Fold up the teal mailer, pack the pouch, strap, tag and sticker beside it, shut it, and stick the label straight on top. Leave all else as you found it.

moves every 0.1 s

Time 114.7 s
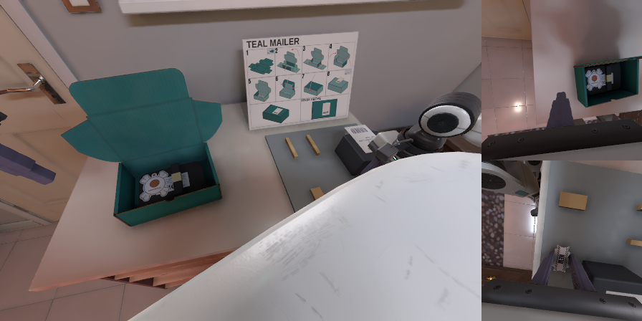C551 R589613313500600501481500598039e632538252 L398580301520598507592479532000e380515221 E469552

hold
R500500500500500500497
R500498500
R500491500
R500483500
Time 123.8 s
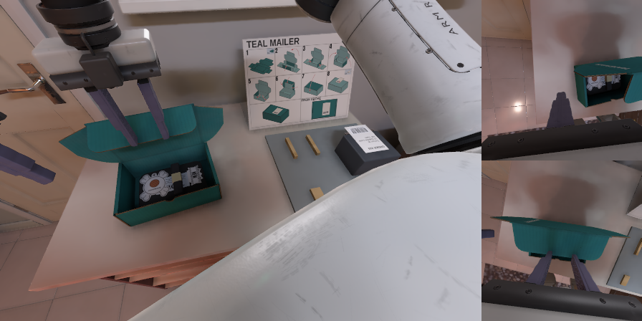C551 R454562315500600500595500533049e528504325 L398580301520598507592479532000e381515221 E469552

R503478499500500500460
R508471500500499500460
R520468505
R531470509499500500461
R539485514499501502500e542496509
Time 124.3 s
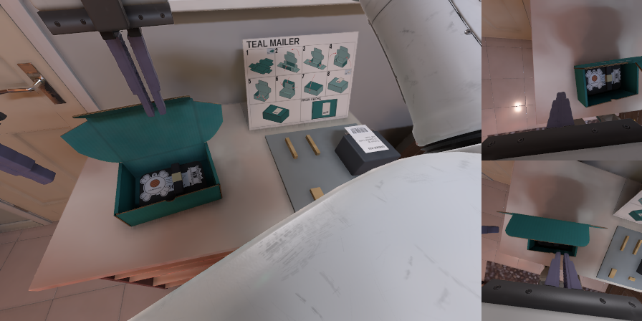C551 R464547318499600500594501533008e535499325 L398580301520598507592479532000e381515221 E469552

R543501518498500504500
R544510520498500505500
R543513521498500505500 L500500502
R542514521498500504500 L497497507
R540516523498500504500e548520500 L493493513
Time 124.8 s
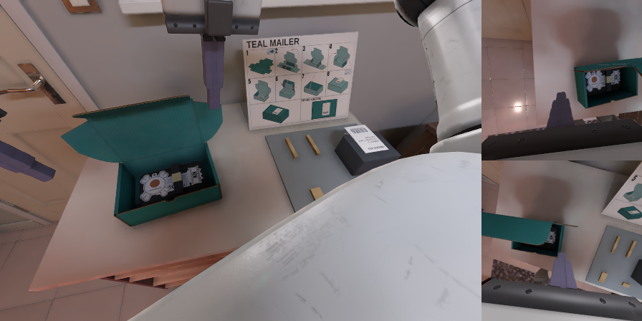C551 R488553329489599497594512533000e565507330 L397579304520598507592479532000e381515223 E469552

R532521530498500504500e539519498 L490490522
R522525535498500503500 L489488528499500501500
R512528539499500503500 L494489529
R505529539499500503500 L500491526
R497525531499500503500 L505494519
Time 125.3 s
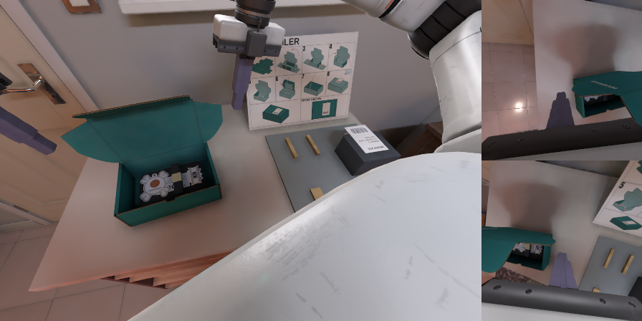C551 R497568349482598493593519532000e579518330 L394573318520598506592479532000e389514238 E469552

R490520522 L506497512
R487513512 L503499505
R488507505 L501500501
R490503500 L503500502
R491500498 L506500503
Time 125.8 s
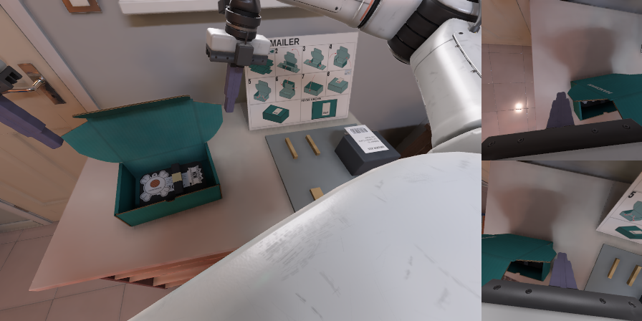C551 R491573353481598493592520533000e573521333 L397573320519598506592480532000e392514242 E469552

R491499498 L508501503
R492500498 L507500502
R494500497 L506500502
R496500497 L505500501
R497500496500500501500 L505500499
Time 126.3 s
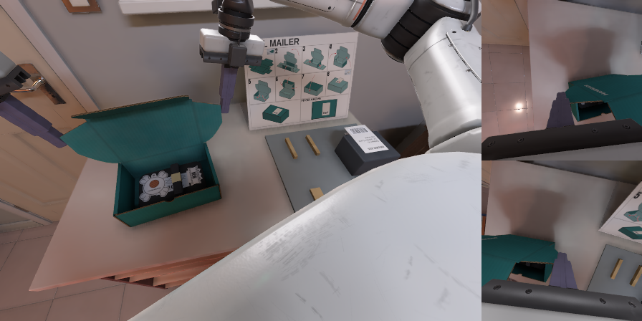C551 R488573353482598493593519532000e570520333 L399573321519598506592480533000e392514242 E469552

R498500494 L506500498
R499500491e505496498 L507500495
R499500489e505497498 L509501492e494496490
R500500486 L510501489
R500501483 L511501488
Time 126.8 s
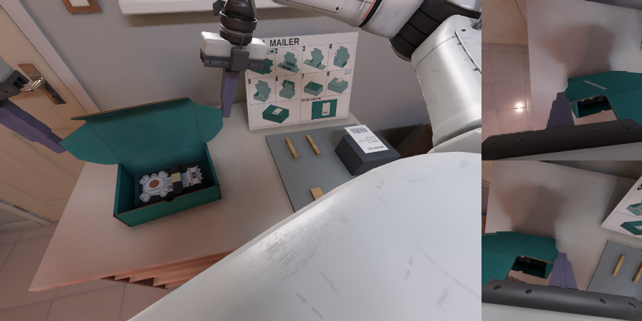C551 R489573347482598494593519532000e573519332 L401573316518598506593481533000e389512238 E469552

R499501481 L514501487
R497501479 L517501486
R494501477 L520501486
R491501476 L522501488
R487501478 L523501492
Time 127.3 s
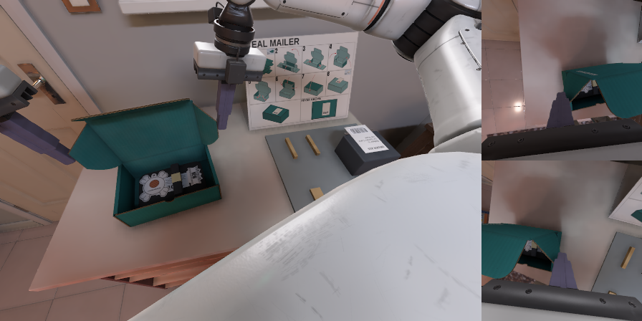C551 R487574336481598494592520532000e574519332 L411574309519598507593480532000e386511231 E469552

R484500481 L524500495e502493499
R481500485 L524500500
R479500489e483493502 L523500505
R481500494e482495502 L519500508
R484500498e484499502 L514500508
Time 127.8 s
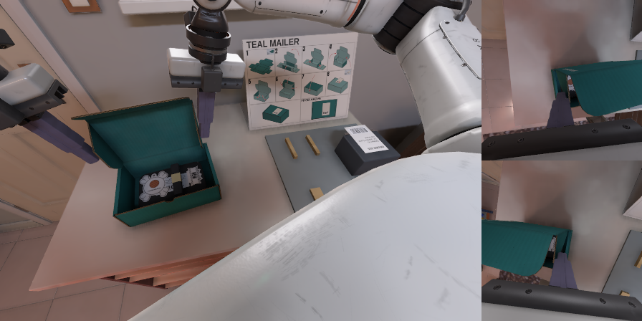C551 R477574330481598493592520532000e565517334 L423574311519598506592480532000e388509234 E469552

R490501500e492500501 L508501505
R498501501 L501501501
R510500502 L492501496
R519500504 L483501491
R523500509 L476500492
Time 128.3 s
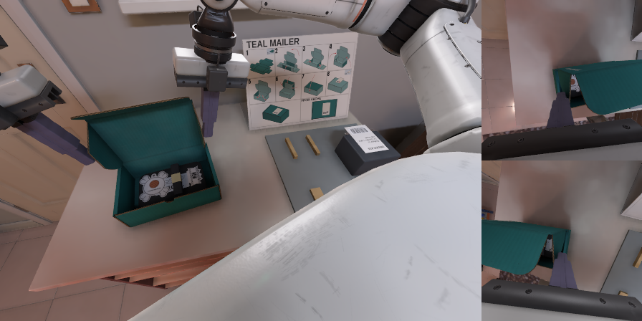C551 R481574331480598493592521532000e567518333 L419574309519598506592480532000e387510232 E469552

R524500513 L473500495
R523499516 L473499499
R520498518 L474498502
R515497521 L474497507
R509496524500501499500 L477495513500499500500
